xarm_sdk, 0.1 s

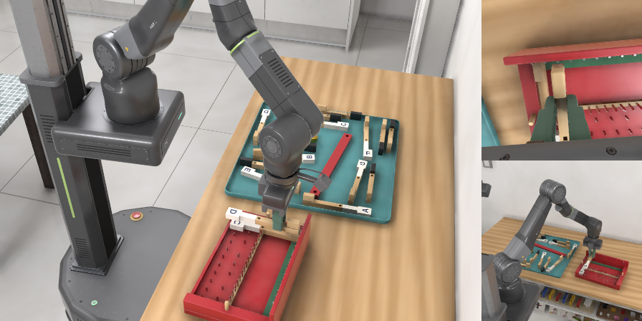R 514 -341 98, 0 0 -100, -15 -99 0, 12. Base. Camera 610 -1197 965, -16 76 -63, 98 20 -1
arm.set_servo_cartesian([514.3, -341.3, 97.5, -179.9, 0.0, -8.5])
arm.set_gripper_position(91)
base.move(0.0, 0.0, 0.0)

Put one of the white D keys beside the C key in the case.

arm.set_servo_cartesian([514.7, -341.4, 76.9, -179.9, 0.0, -8.1])
arm.set_gripper_position(0)
base.move(0.0, -0.2, 0.0)
